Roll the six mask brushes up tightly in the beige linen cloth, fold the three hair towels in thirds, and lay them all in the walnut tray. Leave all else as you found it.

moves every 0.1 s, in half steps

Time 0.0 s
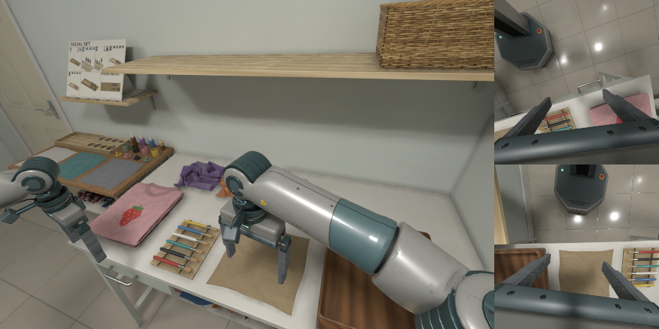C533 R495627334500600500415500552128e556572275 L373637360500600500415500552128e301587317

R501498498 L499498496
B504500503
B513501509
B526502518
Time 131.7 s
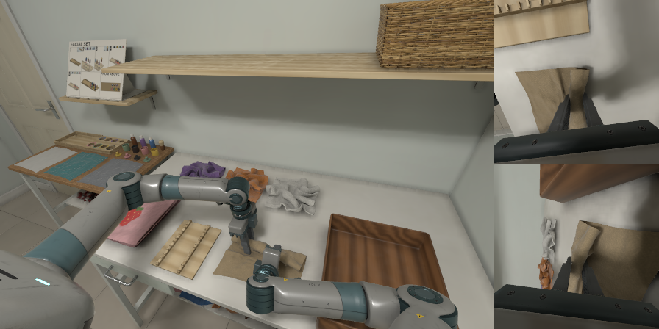C533 R514676380524553582480585451023e580635306 L489680387508600497537500593027e399607388

R499488498500500500523
R499484496 L499500498500500500496
R496492491498500501515
R495486487494500502500 L499498498500500500496
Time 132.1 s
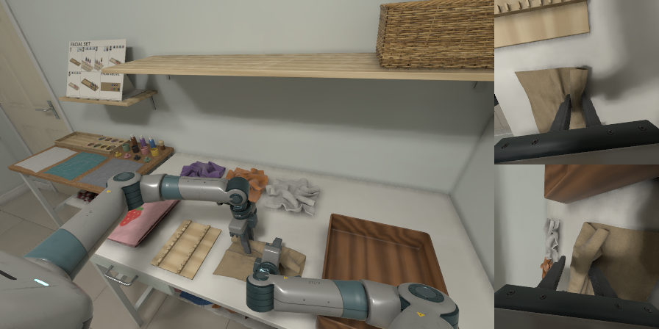C533 R514673380524552582480585452058e580633306 L489680387508600497537500593024e399607388

R492490479489500504512
R491484478483500507500 L499498498500500500496
R491490476478500509507
R493490481472500511500
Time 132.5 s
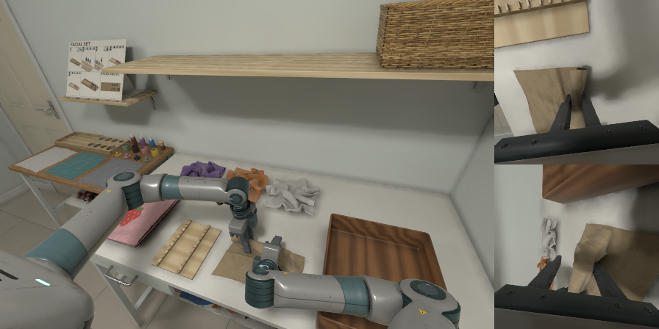C533 R513672378522557579478582447075e580631307 L489680387508600497537500593023e399607388

R494494485470500512504
R495498491466500513500
R495504493463500514503e510462509 L499500498
R498508494459500516500e509464507
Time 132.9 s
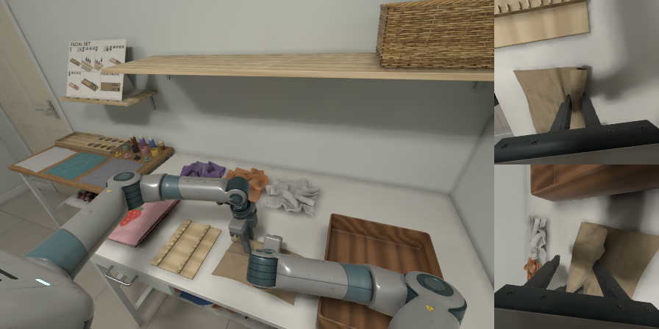C533 R512671375517573566473568432083e581627308 L489680387508600497537500593023e399607388

R499508496457500517500
R499512496458500518500
R497512499458500518505
R500516500458500518500
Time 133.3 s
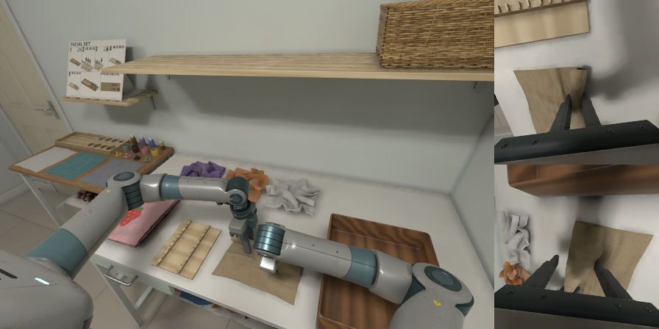C533 R512674375510588546467546418088e582622310 L489680387508600497537500593023e399606388

R501516502458500518500
R501520502457500517500
R500522500457500517500
R500524500457500517500
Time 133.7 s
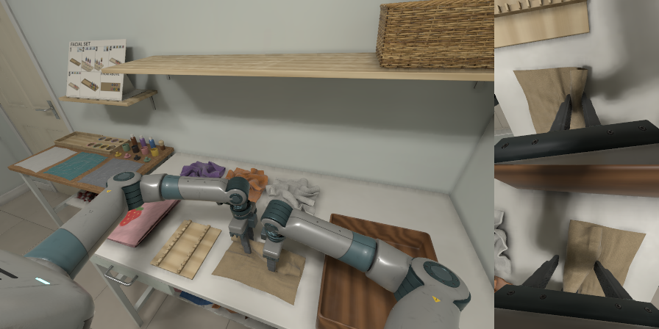C533 R512677376500597522463521409088e581620312 L489680387508600497537500593023e399606388

R500522500460500518503
R498516501471500513500
hold
hold
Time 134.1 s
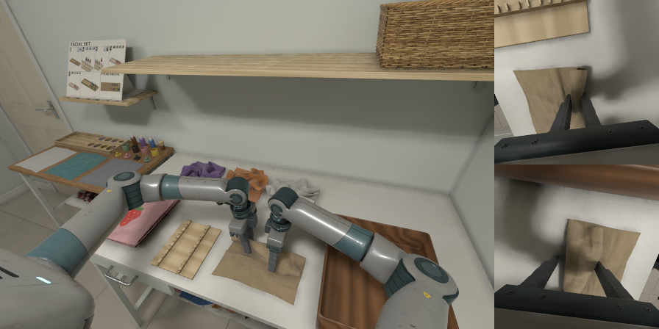C533 R512680376492600504463500407091e578621314 L489680387508600497537500593023e399606388

hold
hold
hold
hold
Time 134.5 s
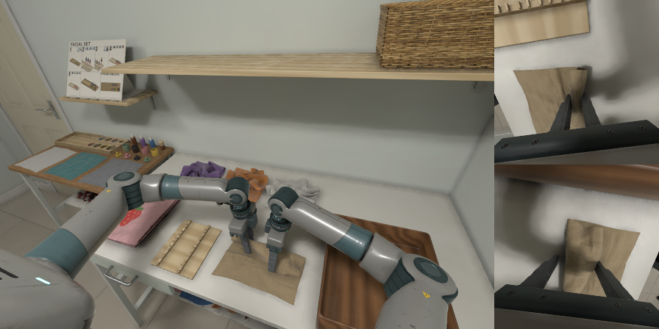C533 R512680376492600503463500407091e578621314 L489680387508600497537500593023e399606388

hold
hold
hold
hold
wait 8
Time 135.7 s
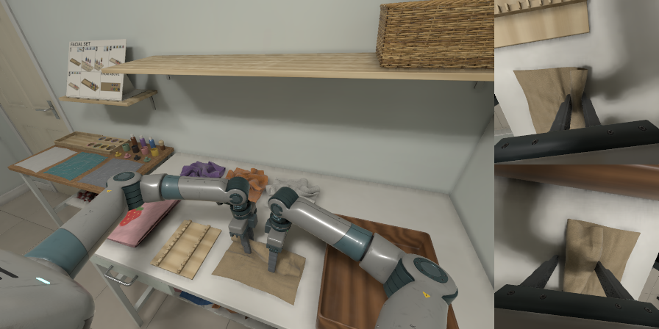C533 R512680376492600504463500407091e578621314 L489680387508600497537500593023e399606388

hold
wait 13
R499502496
R499504496500500500496
hold
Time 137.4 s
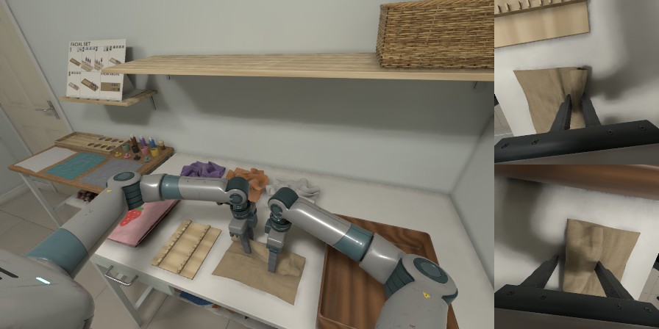C533 R512681376492600504463500407087e578621314 L489680387508600497537500593023e399606388

R500502500500500500496
hold
R501500502500500500496
R501498502
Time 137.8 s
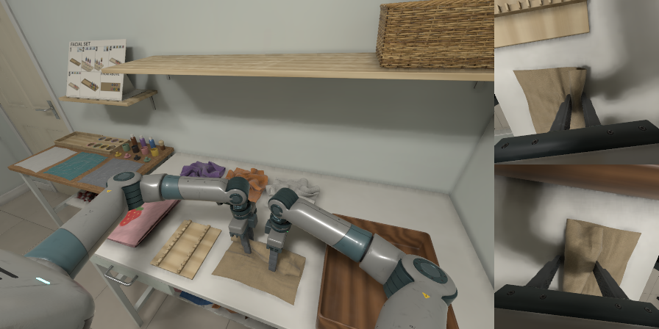C533 R512681376492600503463500407079e578622314 L489680387508600497537500593023e399606388

R501498502500500500496
R501498502
R501498502500500500496
R501498502
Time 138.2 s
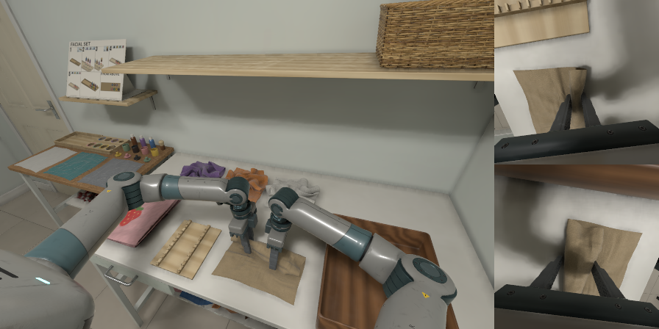C533 R512681377492600503463500407071e577621314 L489680387508600497537500593022e399606388

R501498502500500500496
R501498502
R501498502500500500496
hold
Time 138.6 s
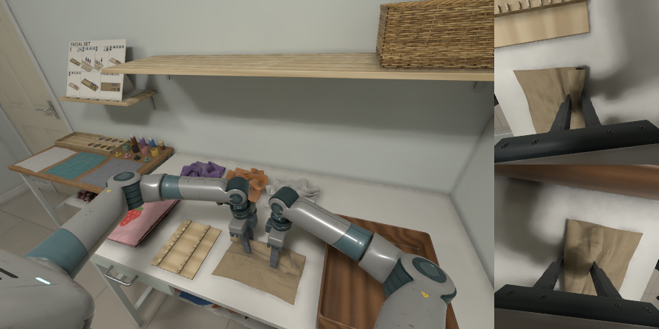C533 R513681377492600503463500407063e577621315 L489680387508600497537500593022e399606388

R500498500500500500496
hold
R499498498502500499496
hold
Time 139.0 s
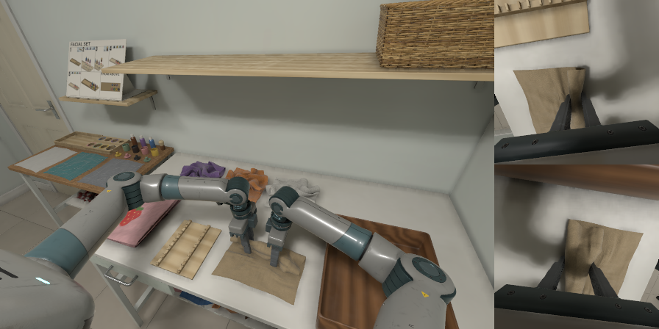C533 R513681377492600503463500407055e577621315 L489680387508600497537500593022e399606388

R499500498500500500496
R499500498500500500500
R497500499500500500496
R497498499
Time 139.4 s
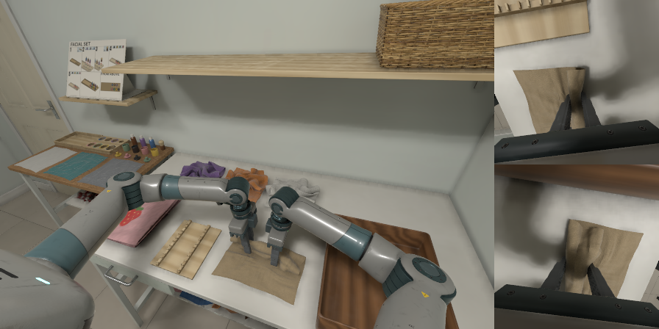C533 R513681377492600503463500407048e577621315 L489680387508600497537500593022e399606388

R499498498500500500496
hold
R500498500500500500496
hold
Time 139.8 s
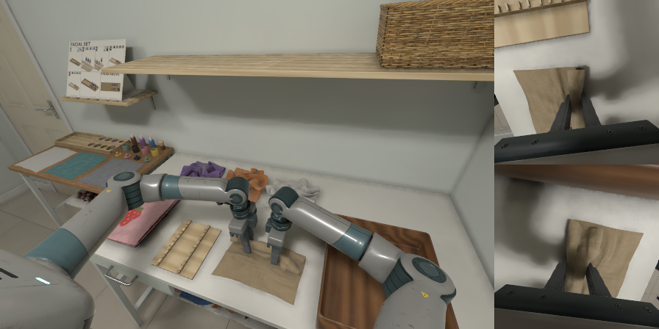C533 R513681377492600503463500407040e577621315 L489680387508600497537500593023e399606388

R499498498500500500496
R499498498
R499498498500500500496
hold
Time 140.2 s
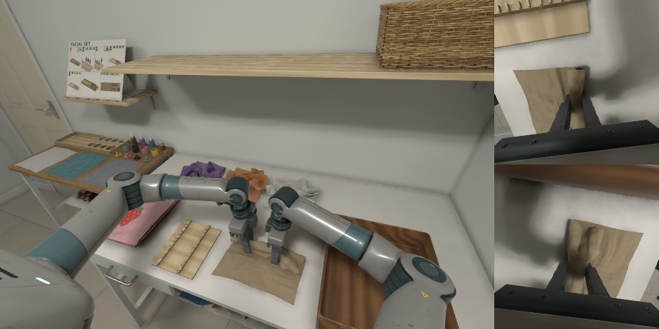C533 R513681377492600503463500407036e577621315 L489680387508600497537500593023e399606388

R499500498500500500496
hold
R499500498500500500496
hold
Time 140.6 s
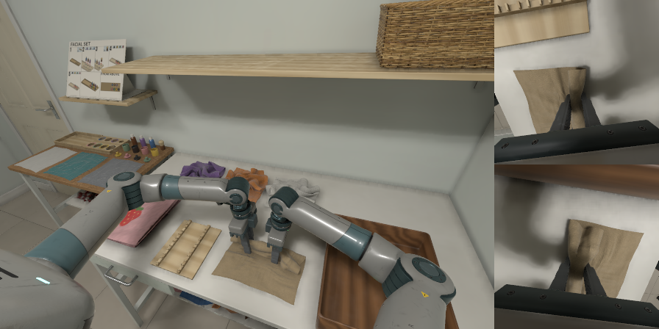C533 R513681377492600503463500407030e577621315 L489680387508600497537500593023e399606388

R499498498500500500496
hold
R499498498500500500496
hold
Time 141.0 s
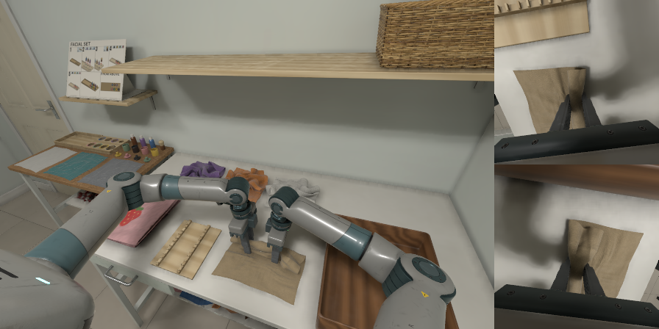C533 R513681377492600503463500407027e577621315 L489680387508600497537500593024e399606388

R499500498500500500496
hold
R499500498500500500496
hold
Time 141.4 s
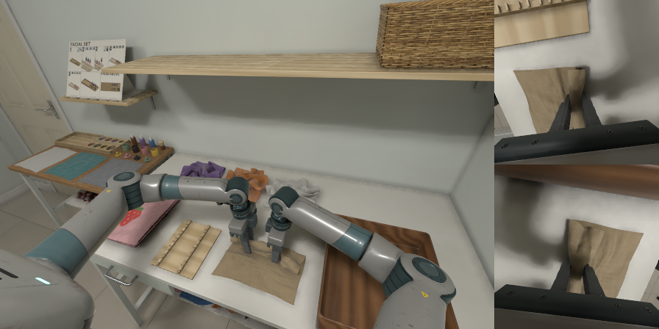C533 R513681377492600503463500407026e577621315 L489680387508600497537500593024e399606388

R499500498500500500505
hold
hold
hold
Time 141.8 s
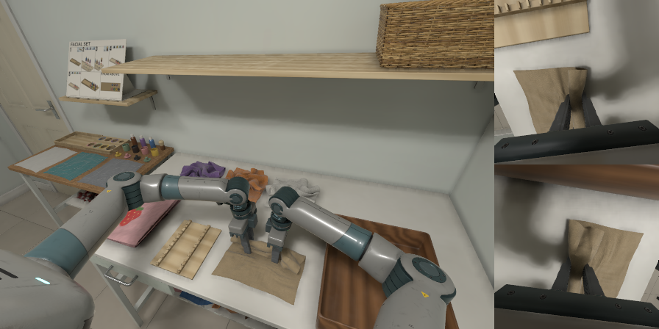C533 R513681377492600503463500407025e577621315 L489680387508600497537500593024e399606388

hold
hold
hold
hold
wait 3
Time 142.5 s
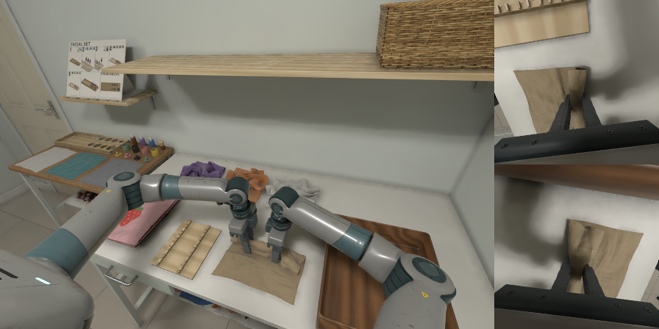C533 R513681377492600503463500407025e577621315 L489680387508600497537500593024e399606388

hold
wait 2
R500498500500500500510 L500500500500500500510
R501498502500500500508 L501500502500500500509
R502498506500500500506 L502500506500500500519
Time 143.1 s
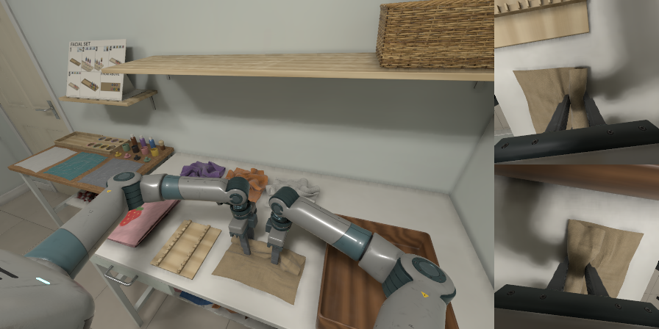C533 R513681377492600503463500407033e577621315 L489680387508600497538500593033e399607388

R504498509 L503500507
R504498509500500500512 L504500509500500500509
R504498511 L504500511
R504498511502500499509 L504500511500500500508
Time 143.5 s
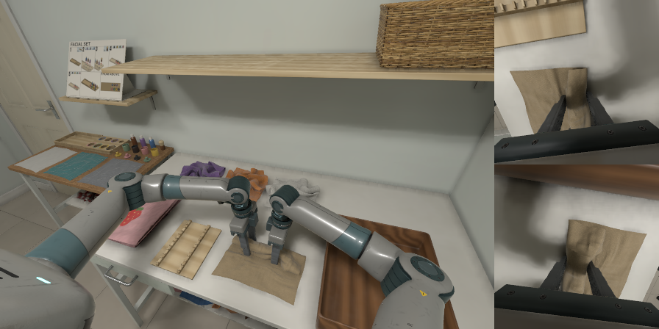C533 R513681379492600503463500407049e577621315 L490681388508600497537500593050e400607388

R504498511 L504500511
R504498509 L504502509
R504498509 L504500509
R504498509 L504500509
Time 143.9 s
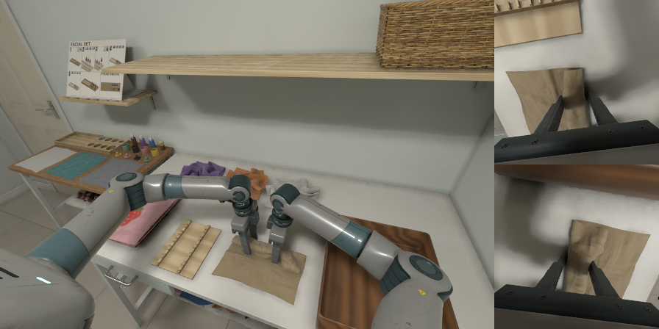C533 R514681381492600503463500407058e576621316 L491681390508600496537500593058e401607388

R504498509 L504498509
R504498509500500500503 L504498509502500499504
R504498509 L504498509
R503496507 L503498507502500499505
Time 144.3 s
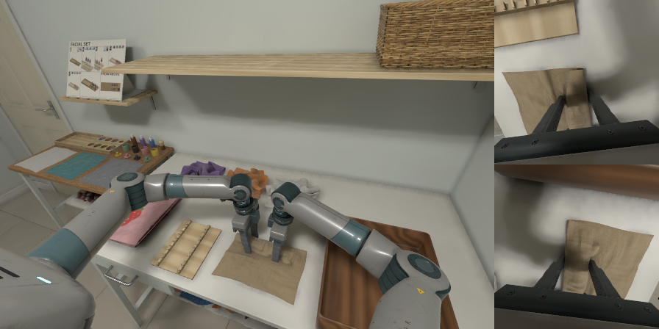C533 R515681383492600503463500407061e576621316 L492681392508600497538500593062e402607388

R503496507 L503498507
R503498507500500500503 L503498507
R504498509 L504498509
R504498509 L504498509
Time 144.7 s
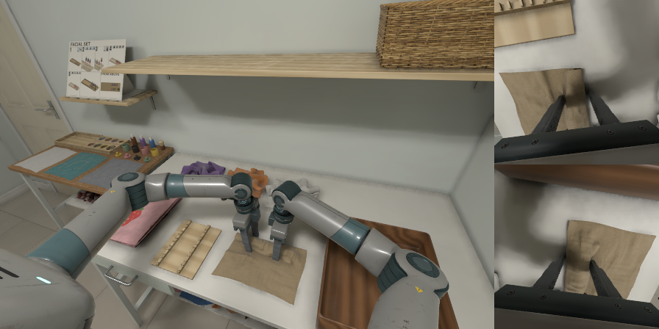C533 R516681384492600503463500407064e575620317 L492681394508600497538500593063e402607388

hold
hold
hold
hold
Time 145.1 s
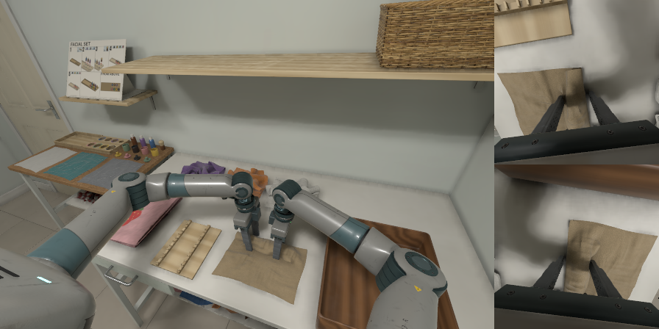C533 R516681385492600503463500407064e575620317 L493681395508600497538500593063e403607388

R499498496500500500495 L499498496500500500496
hold
R498498494500500500494 L498498494500500500495
R498498494 L498498494
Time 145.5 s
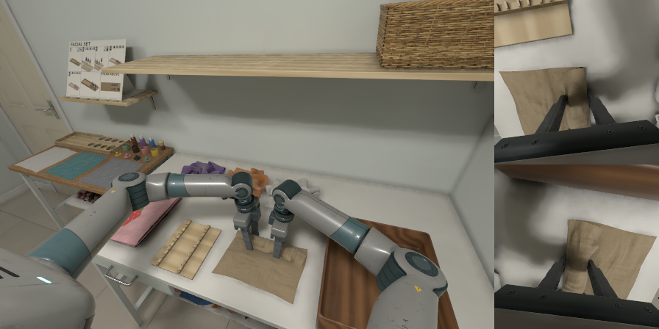C533 R516681385492600503463500407054e575620317 L493681395508600497538500593055e403607388

R499498496500500500496 L499498496500500500495
hold
R501500502500500500494 L501500502500500500494
R501500504
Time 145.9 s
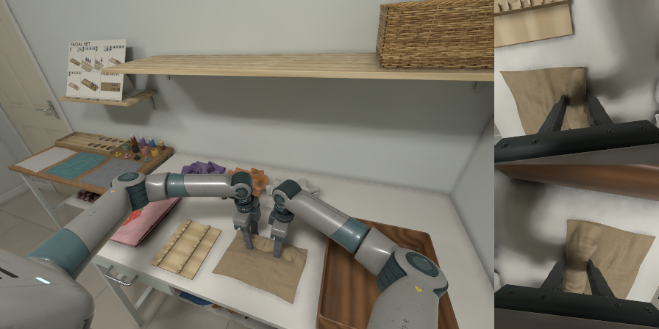C533 R516681385492600503463500407048e575620317 L492681394508600497538500593048e403607388

R501502504500500500494 L501504504500500500494
R501502504 L501502504
R501500504502500499497 L501498504500500500497
R501498504502500499494 L501496504500500500494
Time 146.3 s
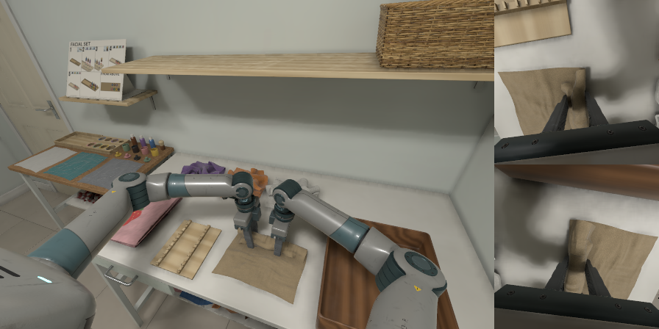C533 R516681386492600503463500407039e575620317 L493681395508600497538500593039e403607388

L501496504
R501498504500500500495 L501498504500500500495
R501498504 L501498504
R501498504500500500496 L501498504500500500496
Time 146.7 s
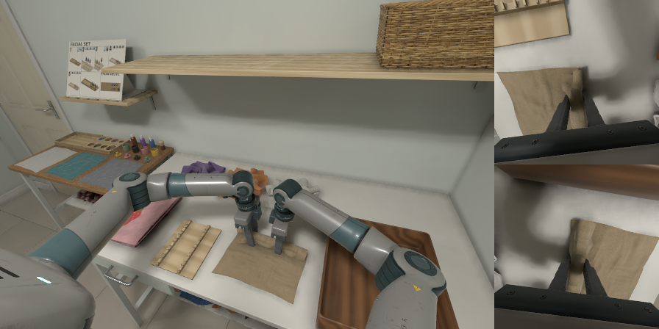C533 R516681387492600503463500407031e574620318 L493681396508600497538500593031e404607388

R501496504 L501498504
R501498504
L501498502
R500498500
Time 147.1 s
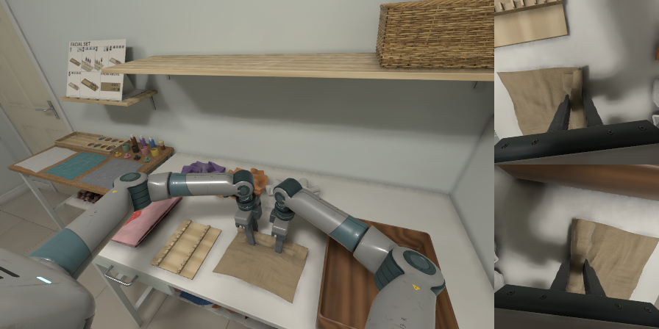C533 R517681387492600503463500407028e574620318 L494681397508600497538500593027e404607388

hold
R499498498500500500494 L499498498500500500494
hold
hold
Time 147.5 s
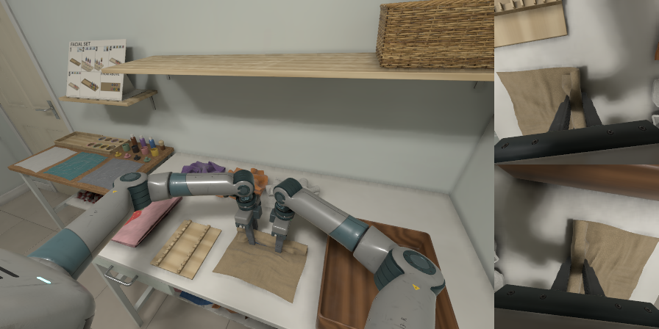C533 R517681387492600503463500407026e574620318 L494681397508600497538500593025e404607388

hold
R499500498500500500494 L499498498500500500495
hold
hold
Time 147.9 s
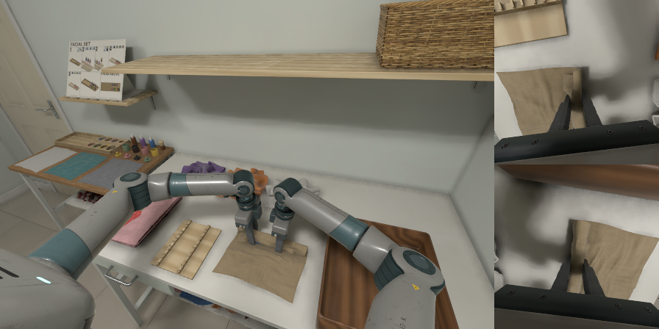C533 R517681387492600503463500407026e574620318 L494681397508600497538500593025e404607388

hold
Re501484504
Re507464506
Re506450510
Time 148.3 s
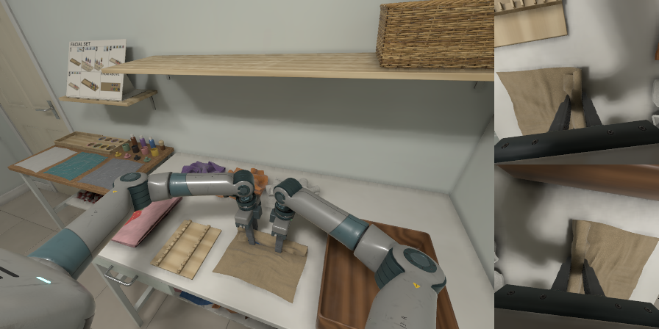C533 R517681387492600503463500407026e574618318 L494681397508600497538500593025e404607388

Re506444510
R499498498e504438511
Re502444510
hold
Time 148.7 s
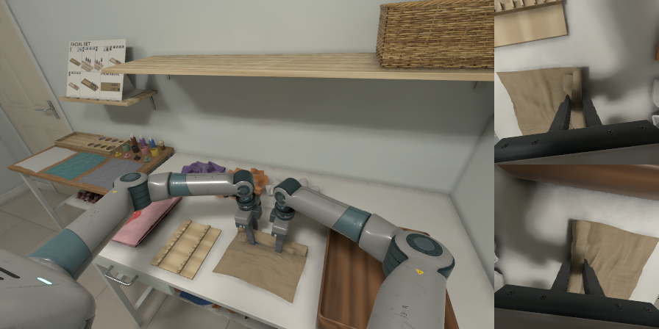C533 R517681387492600503463500407025e576608320 L494681397508600497538500593025e404607388

hold
hold
hold
R499496498509500496500 L499496498509500496500
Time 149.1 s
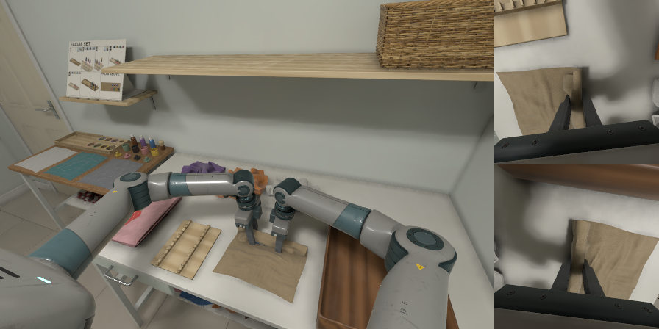C533 R517681387492600503463500407025e576606320 L494681397508600497538500593025e404607388

R499494498519500493500 L499494498519500493500
R499494498528500489500 L499492498526500490500
R499492498532500488500 L499492496530500488500e471490503
R499492496534500487500 L499490496532500488500
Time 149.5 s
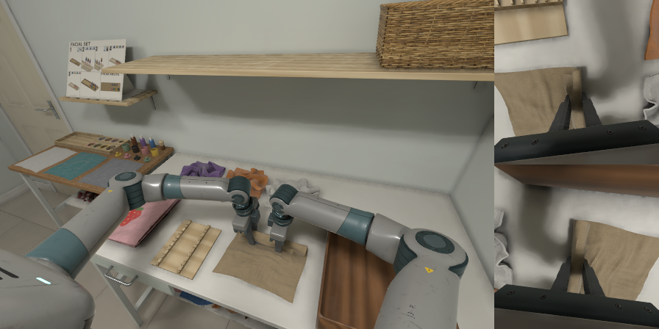C533 R517680387498598518463516408025e579605317 L494680397514598511537484592024e400606388

R499492496534500487500 L497490497533500485500
R499492496535500486500 L499490496535500484500
R499492496537500486500 L499490496537500484500
R499492496538500483500 L496490495539500485500
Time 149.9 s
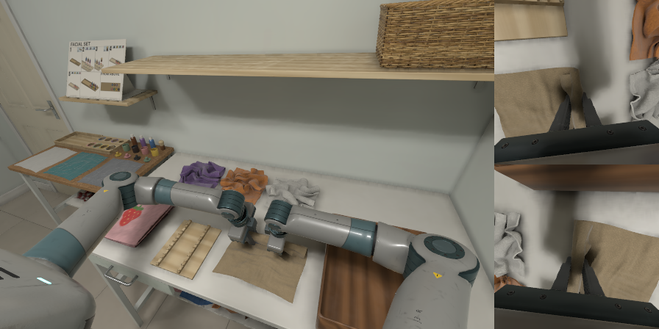C533 R517679387506593537465537414025e582605315 L493679397522593531535463586024e396606388

R498490494538500483500 L498490494539500485500
R500490494538500483500 L498490494539500485500
R500490494539500485500 L498490494539500485500
R498492494539500485500 L497490493539500485500
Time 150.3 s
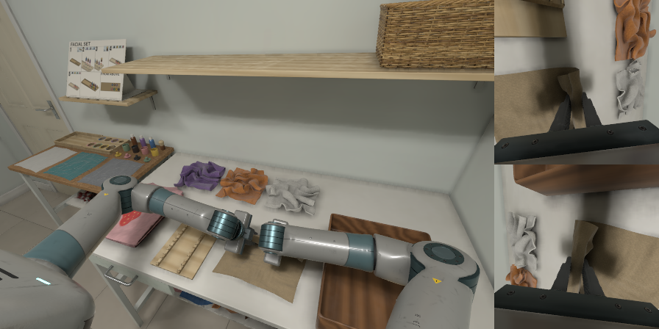C533 R516678386514581557469558424025e583609313 L493678396530581550530442576024e394609388

R497492493539500485500e495530498 L495492493539500485500
R497492493539500485500e491532499 L495492493537500484500
R497492493537500484500e490532502 L497492493537500484500
R497492493535500486500e489540498 L497492493535500486500
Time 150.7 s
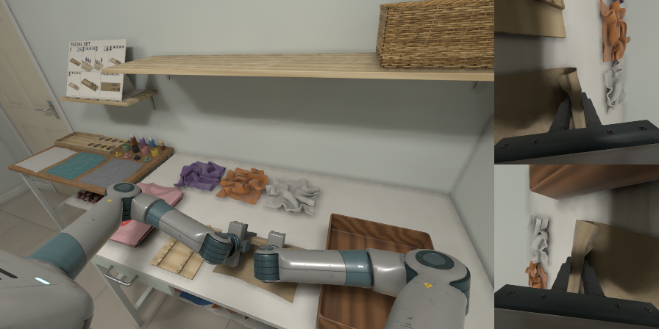C533 R516677386520566573475575439025e582614312 L493677395536566566524425561024e393616386

R497492493533500485500 L497492493534500487500
R497492493532500488500 L497492493532500488500
R497494493528500489500 L497494493527500487500
R498496494521500492500
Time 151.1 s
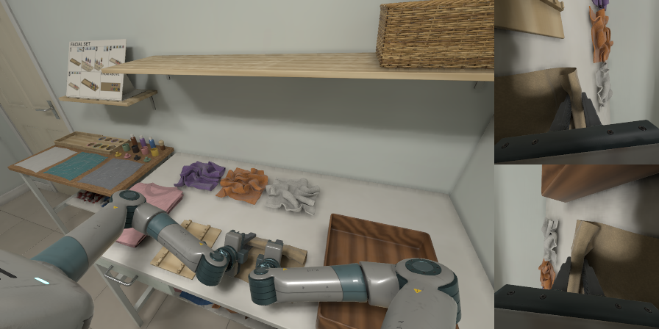C533 R516676385524551583481586453025e580621312 L492676394540551576519414547024e394622385

L499496496509500496500
L499496498504500499500
hold
L499498498
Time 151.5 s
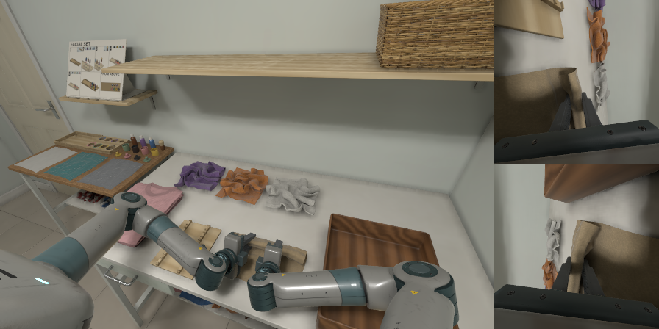C533 R516676385525548584482588456025e579623312 L492676394541548578518412545024e395624384

hold
R499496498500500500510 L499498498500500500510
R500494500500500500507 L500494500500500500508
R504494499 L496494501
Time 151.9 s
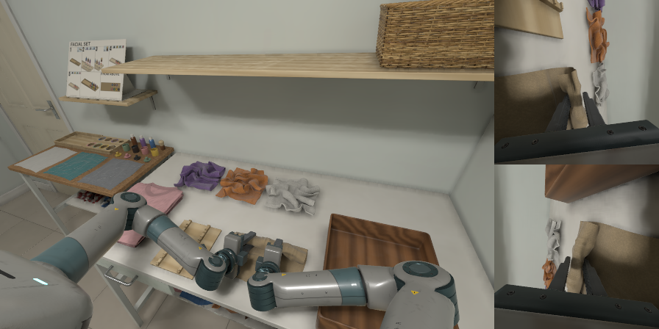C533 R516676385525548584482588455032e579622312 L492676394541548578518412545032e395624384

R512496493 L490496502e491490504
R520496486 L481496501
R524496480 L474496499
R527496477 L470496499
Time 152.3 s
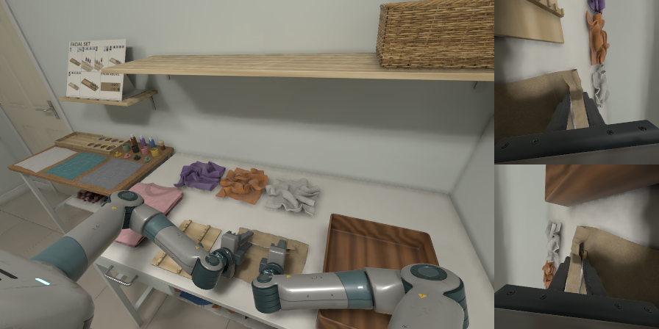C533 R519675383525548584482588455032e582622310 L490675394541548578518413545032e393622385

R531496475 L468498500
R533498474e530488471 L467498502
R533498474 L468498500
R530498473 L468498500
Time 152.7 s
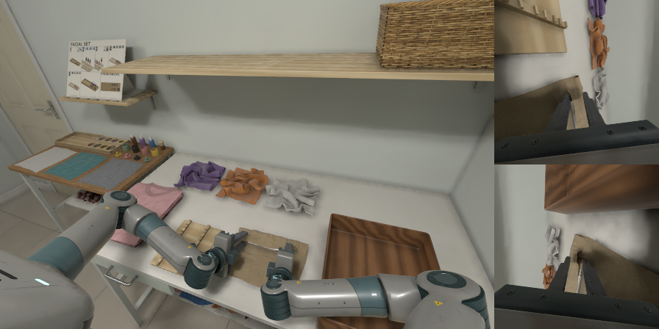C533 R524675379524548584482588455032e587621305 L484675395541548578518413545032e387622385

R530498473 L468498500
R529498476500500500503 L470498501500500500503
R527498477 L472498500
R521498483 L478498500
